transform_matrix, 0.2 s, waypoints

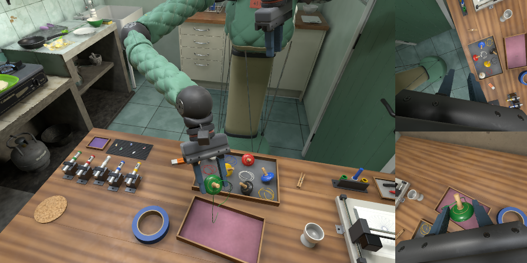R 1053 -151 217, 54 31 -79, 48 -88 -1, 48. L 704 -16 430, 1 21 -98, 80 -59 -12, 30. Camera 1385 -135 692, -74 -12 -67, -16 99 -1
right matrix: 0.693 0.484 0.535 1.053 0.374 -0.875 0.308 -0.151 0.617 -0.013 -0.787 0.217; gripper: 0.048
left matrix: 0.604 0.797 0.012 0.704 0.778 -0.592 0.209 -0.016 0.174 -0.117 -0.978 0.430; gripper: 0.030

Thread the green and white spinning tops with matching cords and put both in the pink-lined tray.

right matrix: 0.692 0.483 0.536 1.053 0.371 -0.875 0.309 -0.151 0.619 -0.015 -0.785 0.217; gripper: 0.039
